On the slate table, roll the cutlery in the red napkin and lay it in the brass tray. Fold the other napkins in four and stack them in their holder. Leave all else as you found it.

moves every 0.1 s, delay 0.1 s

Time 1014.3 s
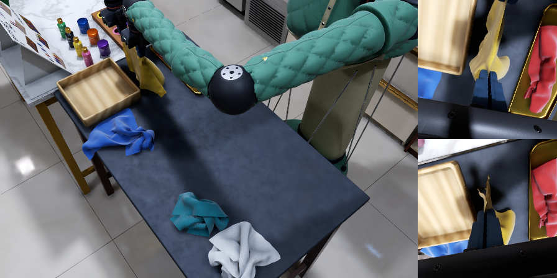C554 R423739535509599490579499561002e471671655 L439739513492599511579500561002e518666406

R499498500
L501499500500500501500
hold
hold
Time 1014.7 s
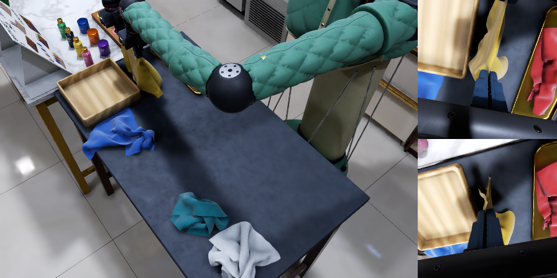C554 R422740535509599489580500561002e470671655 L438739514492599511580500560002e518666406

L501498499
hold
hold
R502498499 L502497499
hold
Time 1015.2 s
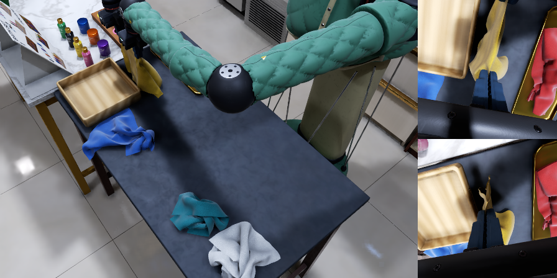C554 R422740535509599489580500561002e470671655 L438739513491599511580500560002e518666406

hold
hold
hold
hold
hold
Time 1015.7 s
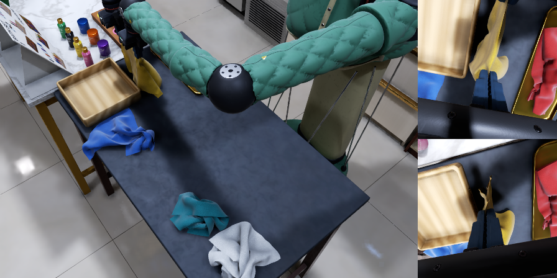C554 R422740535509599489580500561002e470671655 L438739513491599511580500561002e518666406

hold
R502495498 L503496498
R504492497 L505493497
R508488495500499500500 L508488495500499500500
R511484493500498500500 L512484494500498500500
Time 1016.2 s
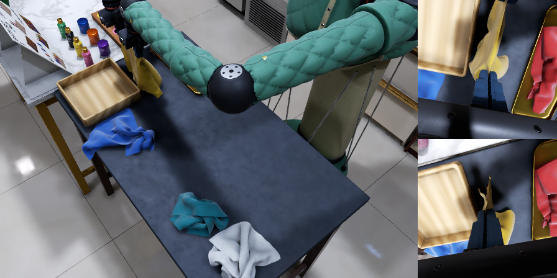C554 R423737534509599489579500561002e470670655 L440737512491599511579500561002e519665404

R514480490500498500500 L515479492500498500500
R516478489500498500500 L517478490500498500500
R517478488500498500500 L519479489500498500500
R518480487500498500500 L521481489500498500500e507491488
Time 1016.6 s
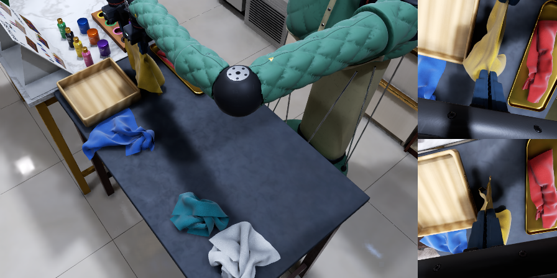C554 R429729529509599489577500564002e469669653 L446729508491599511577500563002e522661398

R521484486500498500500 L522484488e508492487
R523487486500498500500 L524487486500498500500e509495484
R529490482500498500500 L531491483500497499500e513499480
R534492478500498500500 L537492480500497499500e517499477
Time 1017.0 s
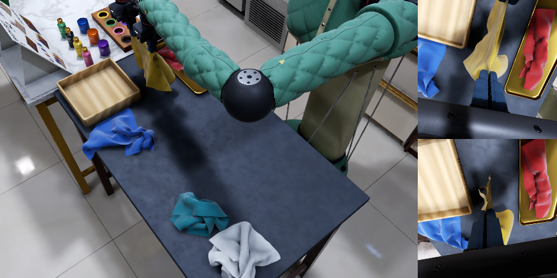C554 R439724523509599489575500566002e467668650 L457724502490599510575500566002e528657389

R537494477500497500500e488502482 L539493479500498500500e518498475
R539496478500497499500 L540495480500498500500e520500475
R538494479500498500500 L540495481500498500500e520498477
R539496480500498500500 L541497481500498499500
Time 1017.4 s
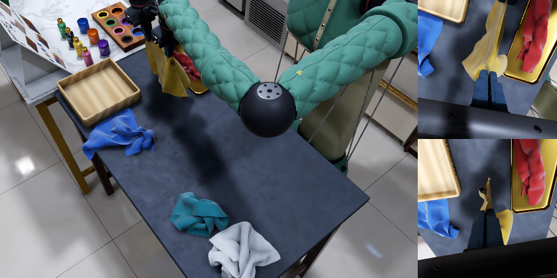C554 R456722512509599490573500569002e462669644 L475722493490599510573501569002e538654377

R538497480500498500500 L539497481500498499500
R538495479500498499500 L539495480500498499500
R539497478500498499500e487503474 L541497479500498500500
R539497477500498500500 L541497479500498500500
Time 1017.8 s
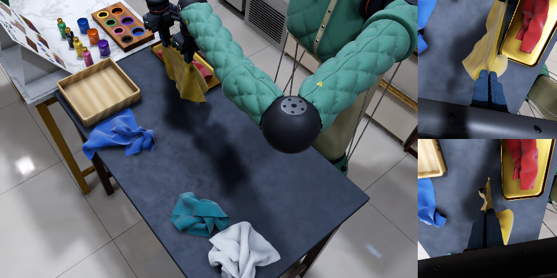C554 R470721505510599490571500571002e458671635 L489721485490599510571500571002e548653367

R539497477500498500500 L539497479
R539498478500498500500 L539499478500498499500
R537497477 L538497477
R537498475500499500500e485505461 L538497477
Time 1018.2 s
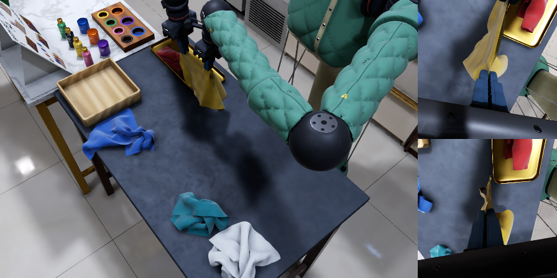C554 R485721495510599490569500572002e452673622 L505720476490599510569500572002e561653356

R533500475 L534500476
R529502476 L529502476e532502482
R523507479 L523507480e528503484
R518511484 L518512484499499500500
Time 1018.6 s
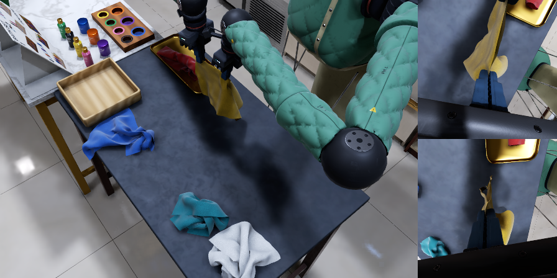C554 R497722485510599491569500573002e447675607 L517722466489599510569500572002e575653348

R510509491 L511510491
R504502497
hold
hold
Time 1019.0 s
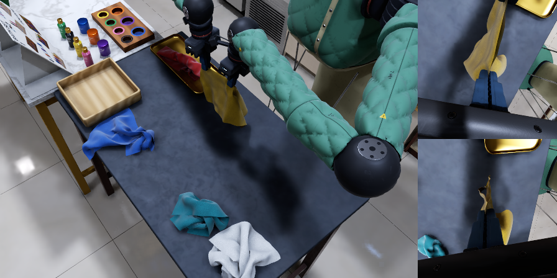C554 R500725483510599491569500573002e446677603 L519725464490599509568501573002e578655347

hold
hold
hold
L501500500
hold
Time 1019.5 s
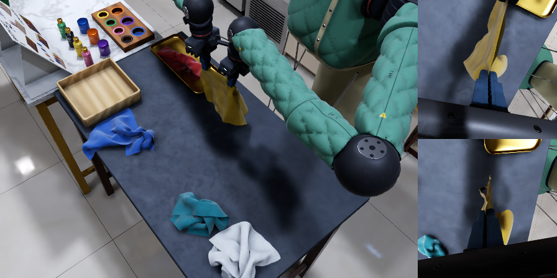C554 R500725483510599491569500573002e446677604 L519725464490599509568501573002e578655347

hold
hold
R501498500500499500500
hold
R501499500500500500500
